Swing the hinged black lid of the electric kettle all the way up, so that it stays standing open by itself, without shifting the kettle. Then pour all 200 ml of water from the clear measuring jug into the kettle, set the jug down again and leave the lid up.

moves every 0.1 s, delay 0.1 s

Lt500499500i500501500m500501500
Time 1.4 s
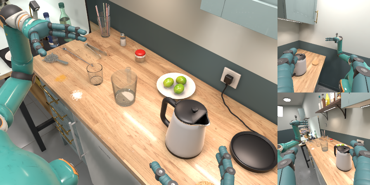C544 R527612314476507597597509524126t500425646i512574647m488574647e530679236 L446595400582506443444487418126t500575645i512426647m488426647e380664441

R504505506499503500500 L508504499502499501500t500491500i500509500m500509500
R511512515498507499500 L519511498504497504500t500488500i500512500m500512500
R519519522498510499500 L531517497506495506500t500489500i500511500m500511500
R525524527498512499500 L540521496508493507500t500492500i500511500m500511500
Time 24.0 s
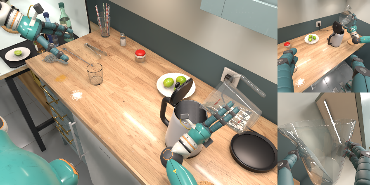C544 R570643378574451546488423437104t500438646i512560647m488558647e542669278 L439610422581557511514500401126t500575646i512426646m488426647e344632431

R498498502496500494500
R498498502496500494500
R498498501496500494500
R498498501496500494500e502493497
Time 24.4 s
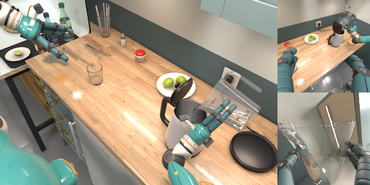C544 R569642378570447549481421442104t500438646i512560647m488558647e542668277 L439610422581557511514500401126t500575646i512426646m488426647e344632431

R497498502496500494500
R497497503496500495500
R497497502495500495500
R497498502495500494500
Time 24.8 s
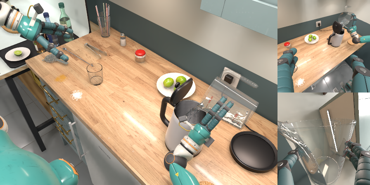C544 R568641379565445552475419447104t500438646i512560647m488558647e543666276 L439610422581557511514500401126t500575646i512426646m488426647e344632431

R497498502496500494500
R496497503496500494500
R496497503495500493500
R496497503495500493500
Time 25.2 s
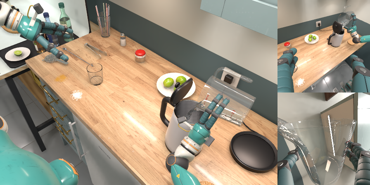C544 R566640381560443556467418453104t500438646i512560647m488558647e543665275 L439610422581557511514500401126t500575646i512426646m488426647e344632431

R496498503495500493500
R496498503495500493500
R496498503495500494500e501492499
R497498502497500496500
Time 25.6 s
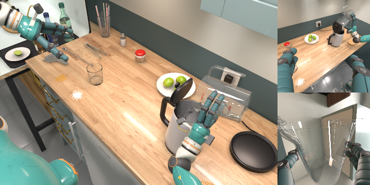C544 R564639382554442561458419460104t500438646i512560647m488558647e544662273 L439610422581557511514500401126t500575646i512426646m488426647e344632431

R498499501498500497500
R499500501
R499499501499500498500
hold
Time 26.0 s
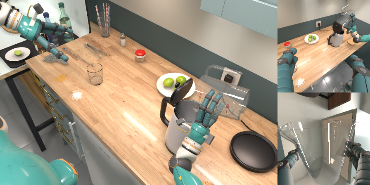C544 R563639383552442562455419461104t500438646i512560647m488558647e544661273 L439610422581557511514500401126t500575646i512426646m488426647e344632431

hold
hold
hold
hold
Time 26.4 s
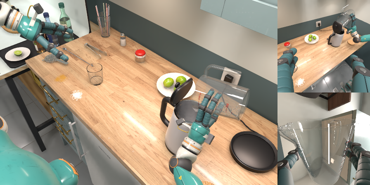C544 R563639383551441563455420462104t500438646i512560647m488558647e544661273 L439610422581557511514500401126t500575646i512426646m488426647e344632431

hold
hold
hold
hold
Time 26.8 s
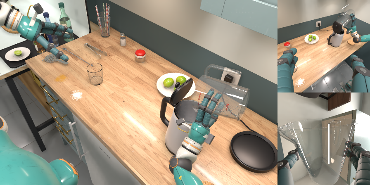C544 R563639383551441563455420462104t500438646i512560647m488558647e544661273 L439610422581557511514500401126t500575646i512426646m488426647e344632431

hold
hold
hold
hold
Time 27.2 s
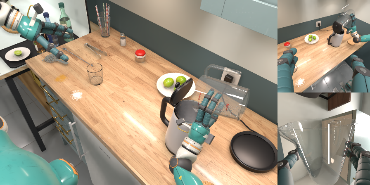C544 R563639383551441563455419462104t500438646i512560647m488558647e544661273 L439610422581557511514500401126t500575646i512426646m488426647e344632431

hold
hold
hold
hold
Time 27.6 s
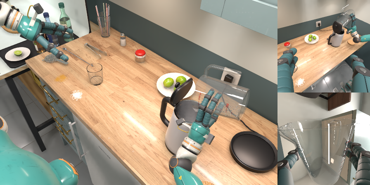C544 R563639383551441563455419462104t500438646i512560647m488558647e544661273 L439610422581557511514500401126t500575646i512426646m488426647e344632431

hold
hold
hold
hold
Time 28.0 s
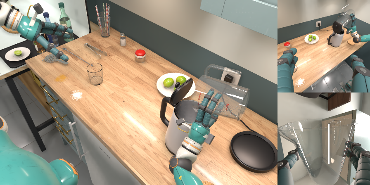C544 R563639383551441563455419462104t500438646i512560647m488558647e544661273 L439610422581557511514500401126t500575646i512426646m488426647e344632431

hold
hold
hold
hold
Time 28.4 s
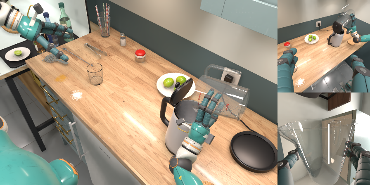C544 R563639383551441563455420462104t500438646i512560647m488558647e544661273 L439610422581557511514500401126t500575646i512426646m488426647e344632431

hold
hold
R501500499502501504500
R503501497503501508500
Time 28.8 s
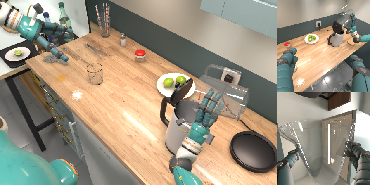C544 R563639383552442562455419462104t500438646i512560647m488558647e544661273 L439610422581557511514500401126t500575646i512426646m488426647e344632431

R505502496505501510500
R505502495506502512500
R506503495508502513500e499505506
R507504495509501514500
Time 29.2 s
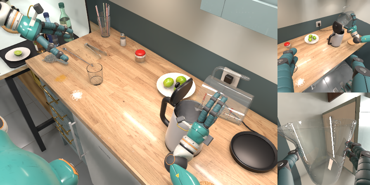C544 R565640381563446556468416456104t500438646i512560647m488558647e543663274 L439610422581557511514500401126t500575646i512426646m488426647e344632431

R508503495510500514500
R507504495511500514500
R506503495511500514500
R505504495511500515500e498507506
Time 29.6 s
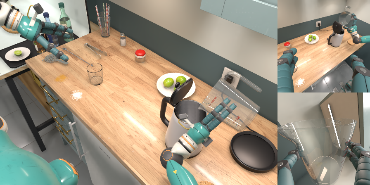C544 R569642378574453548486419443104t500438646i512560647m488558647e543667277 L439610422581557511514500401126t500575646i512426646m488426647e344632431

R506504495511500515500e499505506
R506505496511500514500e498507506
R507506495511500514500e498508504
R508505494511500514500
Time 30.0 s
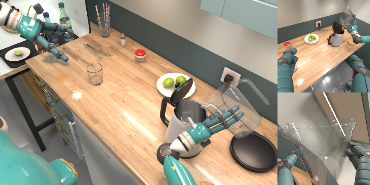C544 R572645376583463541503429430104t500438646i512560647m488558647e542670279 L439610422581557511514500401126t500575646i512426646m488426647e344632431

R509508493510500514500
R507505492510500514500
R496492490507497512500
R482476490504494509500e504486491
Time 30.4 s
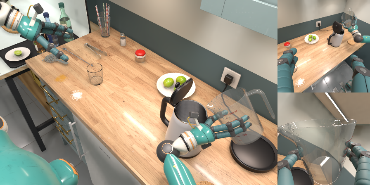C544 R575647372590476537518443420104t500438646i512560647m488558647e541674280 L439610422581557511514500401126t500575646i512426646m488426647e344632431

R473465489501492507500e506479492
R467462491499491505500e505478495
R465464494499490505500e505479499
R463461496499489505500e504477504
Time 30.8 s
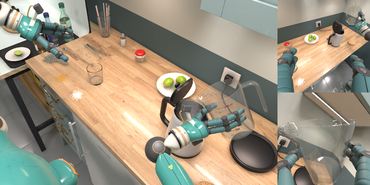C544 R562633369586485548534447422104t500438646i512560647m488559647e543666277 L439610422581557511514500401126t500575646i512426646m488426647e344632431

R461466499498488505500e503479509
R459466502499487506500e502478514
R457472506499486507500e500480521
R456475510499485507500e499482525
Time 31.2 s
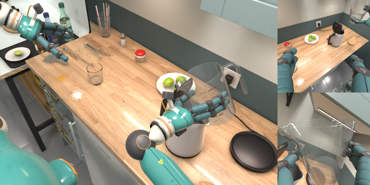C544 R545618369577493564553450432104t500438646i512560647m488559647e544657280 L439610422581557511514500401126t500575646i512426646m488426647e344632431

R456482515498485507500e497486528
R457488519498484508500e494489530
R458495524499484508500e493495530
R461503528499484508500e493502529
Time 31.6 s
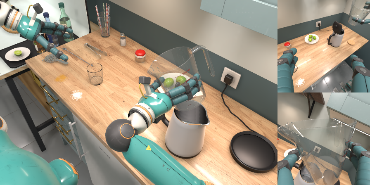C544 R525611377559503580573456448104t500438646i512560647m488559647e542650293 L439610422581557511514500401126t500575646i512426646m488426647e344632431

R464508530499484507500e492507527
R465513532498484507500e491513524
R468518534499485508500e490518521
R471523536499485507500e490522517
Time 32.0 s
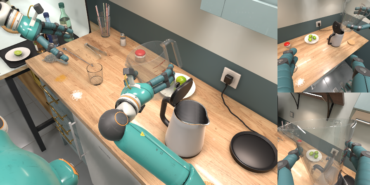C544 R508616391538511592588464468104t500438646i512560647m488559647e539653305 L439610422581557511514500401126t500575646i512426646m488426647e344632431

R476528536498486507500e491527514
R479529536499486507500e490527511
R481531535499487506500e490528508
R483533535499487506500e490527507
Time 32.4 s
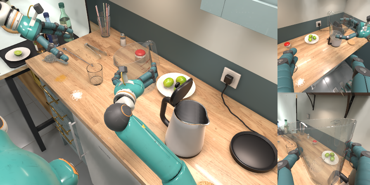C544 R497629407516516597596474488104t500438646i512560647m488559647e534663312 L439610422581557511514500401126t500575646i512426646m488426647e344632431

R485533535499488506500e490526505
R487536535499488506500e489524505
R489536534500488505500e490521504
R491539534499489505500e490519504
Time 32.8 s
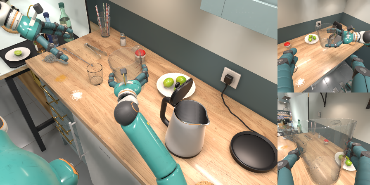C544 R490644423496518598598483507104t500438646i512560647m488559647e529674315 L439610422581557511514500401126t500575646i512426646m488426647e344632431

R492539534499489505500e490514505
R494539533499489506500e491509506
R495540532499490505500e493503507
R496540532499490505500
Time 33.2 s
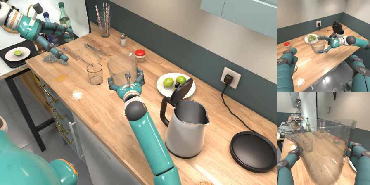C544 R486661438479519596597491523104t500438646i512560647m488559647e525680318 L439610422581557511514500401126t500575646i512426646m488426647e344632431

R498537529499491505500
R501534526499492504500e492496514
R501532522500493503500e486505515
R501533517500495502500
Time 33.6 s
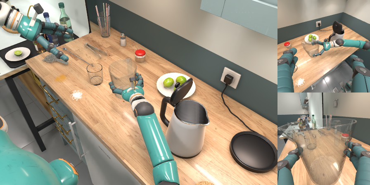C544 R485678450465518592593498536104t500439646i512560647m488559647e522678323 L439610422581557511514500401126t500575646i512426646m488426647e344632431

R501530511500497502500
R500527505
R500522501
R500516500
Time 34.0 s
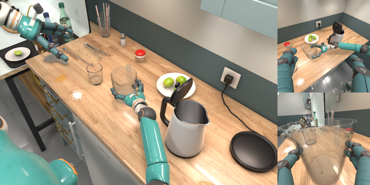C544 R485691454460517590592500540104t500439646i512560647m488559647e514685327 L439610422581557511514500401126t500575646i512426646m488426647e344632431

R500509500
hold
hold
R500500499t500515502
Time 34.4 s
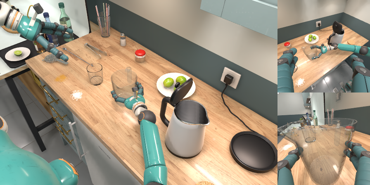C544 R485694454461517590592500540104t500439646i512560647m488559647e512688327 L439610422581557511514500401126t500575646i512426646m488426647e344632431

R500500499500499500500t500507501i500495501m500495501
R500500500t500499500i500501500m500501500
Rt500499500i500502500m500502500
Rt500497500i500503500m500503500
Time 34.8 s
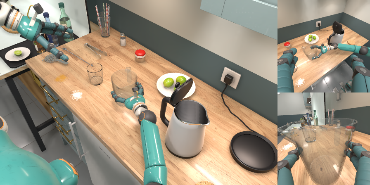C544 R485694454460517590591500541107t500437646i512562647m488560647e512689327 L439610422581557511514500401126t500575646i512426646m488426647e344632431

Rt500497500i500504500m500504500
Rt500492500i500508500m500508500
Rt500491500i500508500m500511500
Rt500493500i500507500
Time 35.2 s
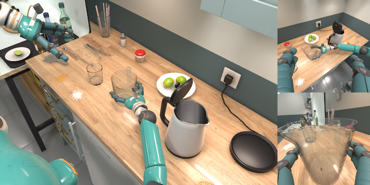C544 R485694454460517590591500541120t500431646i512569647m488567647e512688327 L439610422581557511514500401126t500575646i512426646m488426647e344632431

Rt500496500
Rm500501500
hold
hold
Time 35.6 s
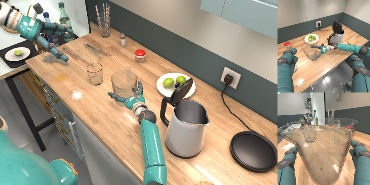C544 R485694454460517590591500541126t500425646i512574646m488574647e512688327 L439610422581557511514500401126t500575646i512426646m488426647e344632431

R501499495
R502498488
R505497478
R505495470e526497473
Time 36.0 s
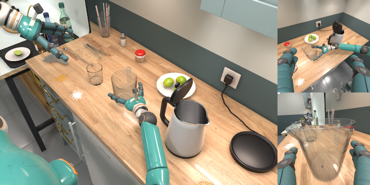C544 R486694450460517590591500541126t500425646i512574646m488574647e514689324 L439610422581557511514500401126t500575646i512426646m488426647e344632431

R506491464e529494467
R507486460e527494464
R506483461e523495466
R505480465
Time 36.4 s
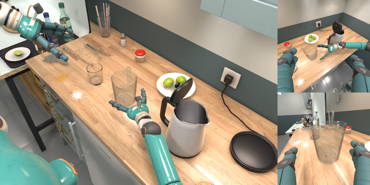C544 R489689434460517590592500540126t500425646i512574646m488574647e526687310 L439610422581557511514500401126t500575646i512426646m488426647e344632431

R504482472
R503485480
R501491487
hold
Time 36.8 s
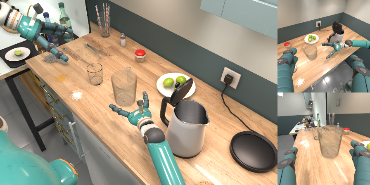C544 R491682423460517590591500540126t500425646i512574646m488574647e532685300 L439610422581557511514500401126t500575646i512426646m488426647e344632431

hold
R500500501
hold
R500500500
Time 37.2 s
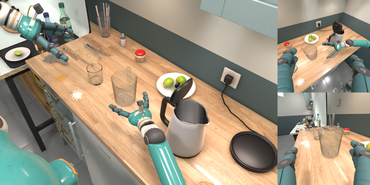C544 R491681422460517590591500541126t500425646i512574646m488574647e533685299 L439610422581557511514500401126t500575646i512426646m488426647e344632431

hold
hold
hold
hold
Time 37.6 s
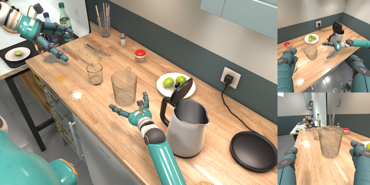C544 R491681422460517590591500541126t500425646i512574646m488574647e533685299 L439610422581557511514500401126t500575646i512426646m488426647e344632431

hold
hold
hold
hold
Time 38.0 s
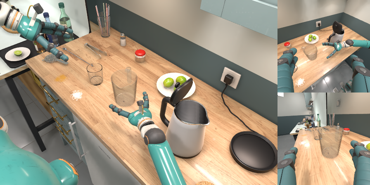C544 R491681422460517590591500541126t500425646i512574646m488574647e533685299 L439610422581557511514500401126t500575646i512426646m488426647e344632431

hold
hold
hold
hold
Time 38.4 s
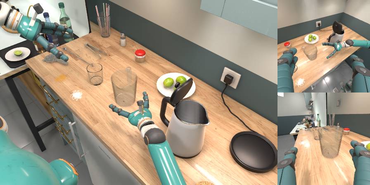C544 R491681422460517590591500541126t500425646i512574646m488574647e533685299 L439610422581557511514500401126t500575646i512426646m488426647e344632431

done
